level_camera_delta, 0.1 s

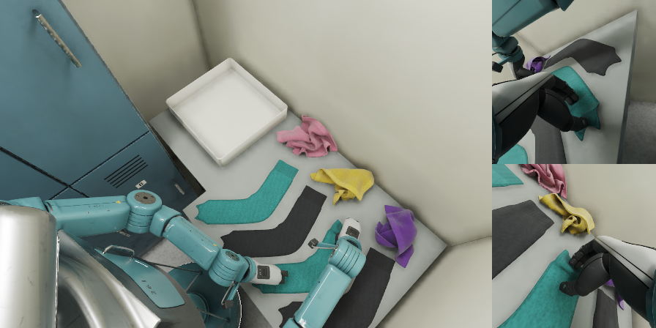R 245 928 176, 0 100 0, 57 0 82, 40, tips 15 17 124, 21 72 125, 4 72 125. L 5 928 49, 1 100 0, -100 1 0, 41, tips 15 -17 125, 21 -73 125, 4 -73 125. Base. Camera 1744, -6 90 43, 100 7 0

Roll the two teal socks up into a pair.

R498504497500500500491t501505500i500495500m500496500 L503504501500500501491t500495500i500505500m500504501
